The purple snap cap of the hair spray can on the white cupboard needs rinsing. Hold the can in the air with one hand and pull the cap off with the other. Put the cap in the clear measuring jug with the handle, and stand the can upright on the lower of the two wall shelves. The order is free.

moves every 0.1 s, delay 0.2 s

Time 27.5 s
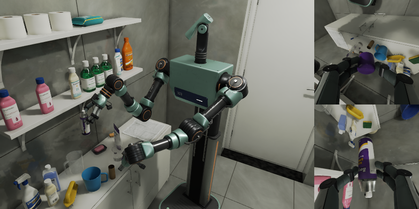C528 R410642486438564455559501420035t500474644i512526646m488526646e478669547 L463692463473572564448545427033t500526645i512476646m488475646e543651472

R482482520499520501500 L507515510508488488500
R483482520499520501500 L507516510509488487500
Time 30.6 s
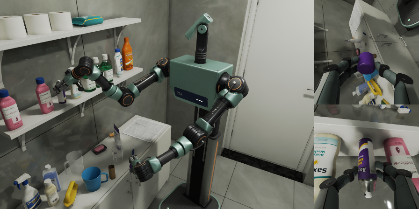C528 R370620524426563525467498406035t500474644i512526646m488526646e453642546 L470713475471559576524581446033t500526645i512476646m488475646e550663477

R502504500
R502503500
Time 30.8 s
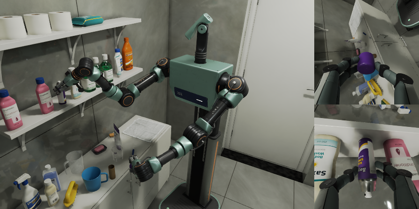C528 R370621524426563524467498406035t500474644i512526646m488526646e453643547 L470713475471559576524581446033t500526645i512476646m488475646e550663477

R502505500
R502498500
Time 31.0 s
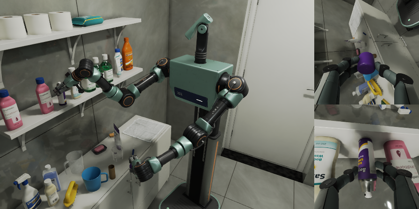C528 R370622524426563525467498406035t500474644i512526646m488526646e453644547 L470713475471559576524581446033t500526645i512476646m488475646e550663477

hold
hold
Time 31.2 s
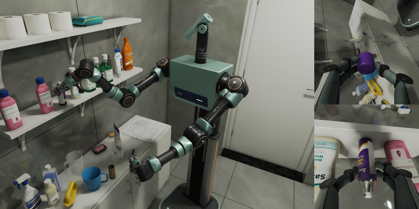C528 R371622524426562524467497406035t500474644i512526646m488526646e453644547 L470713475471559576524581446033t500526645i512476646m488475646e550663477

hold
hold
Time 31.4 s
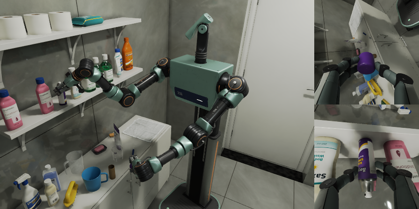C528 R371622524426563524467498406035t500474644i512526646m488526646e453643547 L470713475471559576524581446033t500526645i512476646m488475646e550663477

hold
Rt500520493i500484496m500483495
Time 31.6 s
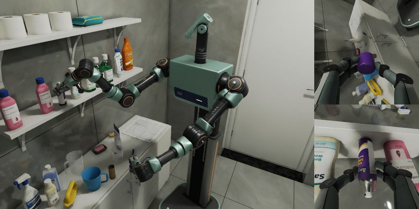C528 R370622524426563525467498406035t500474644i512526646m488526646e453643547 L470713475471559576524581446033t500526645i512476646m488475646e550663477

Rt500505499i500496499m500496499
Rt500499500i500501500m500501500
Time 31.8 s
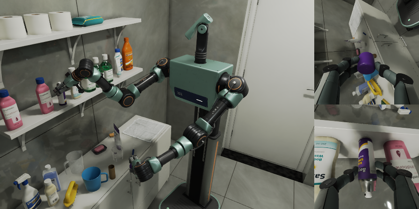C528 R370622524426563524467498406035t500474644i512526646m488526646e453643547 L470713475471559576524581446033t500526645i512476646m488475646e550663477

Rt500498500i500502500m500502500
Rt500497500i500503500m500503500
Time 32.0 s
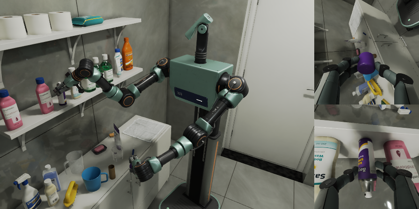C528 R370622524426563524467498406036t500474644i512526646m488527646e453643547 L470713475471559576524581446033t500526645i512476646m488475646e550663477

Rt500495500i500505500m500505500
Rt500492500i500507500m500507500
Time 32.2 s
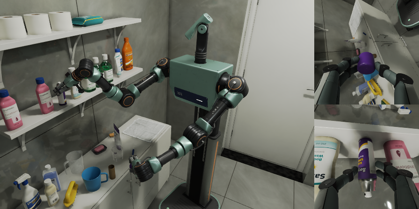C528 R370622524426563525467498406039t500472645i512528646m488528646e453643547 L470713475471559576524581446033t500526645i512476646m488475646e550663477

hold
hold
